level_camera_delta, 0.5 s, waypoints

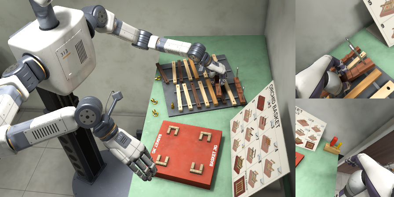R -131 770 511, 0 100 0, 87 0 -50, 96, tips 15 -12 123, 21 106 124, 4 106 125, -13 107 122, -28 104 102. L 227 1107 1186, 0 100 0, -100 0 6, 18, tips 15 -31 124, 23 -63 126, 6 -63 125, -10 -42 56, -22 -42 51. Base. Camera 1198, -9 70 71, 99 12 0

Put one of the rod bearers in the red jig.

R500500500 L454499360500512501485t503479493i498512496m499510496r500499499l500499499 B500500500
